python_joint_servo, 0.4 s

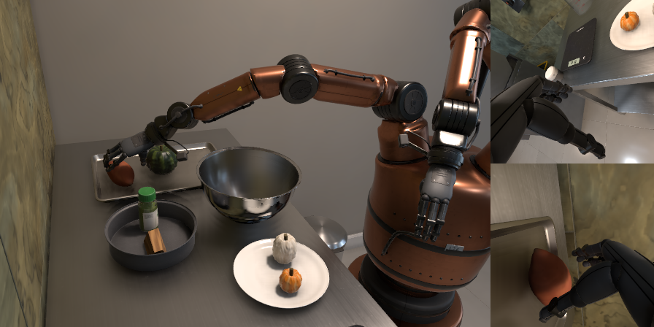R joints 43 58 -35 48 -132 -9 111, 422 -812 67, -15 -52 -84, 86 -49 15, 81, tips 13 -10 103, 18 89 104, 3 90 105, -11 90 102. L joints -88 59 -63 118 48 14 -2, 422 -77 140, 0 0 -100, -100 0 0, 81, tips 13 10 103, 18 -89 104, 3 -89 105, -11 -90 102. Torso joints 171. Camera 1158 -184 590, -82 -32 -47, -39 92 6
right.servo_j([0.752, 1.006, -0.603, 0.837, -2.310, -0.162, 1.936])
right.gripper.move(0.081)
right.move_thumb(0.013, -0.010, 0.103)
right.move_index(0.018, 0.089, 0.104)
right.move_middle(0.003, 0.090, 0.105)
right.move_ring(-0.011, 0.090, 0.102)
left.servo_j([-1.541, 1.035, -1.092, 2.068, 0.833, 0.239, -0.039])
left.gripper.move(0.081)
left.move_thumb(0.013, 0.010, 0.103)
left.move_index(0.018, -0.089, 0.104)
left.move_middle(0.003, -0.089, 0.105)
left.move_ring(-0.011, -0.090, 0.102)
torso.move(0.171)

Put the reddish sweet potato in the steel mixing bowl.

right.servo_j([0.824, 1.143, -0.653, 0.647, -2.283, -0.206, 1.982])
right.gripper.move(0.074)
right.move_thumb(0.013, -0.003, 0.105)
right.move_index(0.018, 0.083, 0.106)
right.move_middle(0.003, 0.085, 0.106)
right.move_ring(-0.011, 0.084, 0.102)
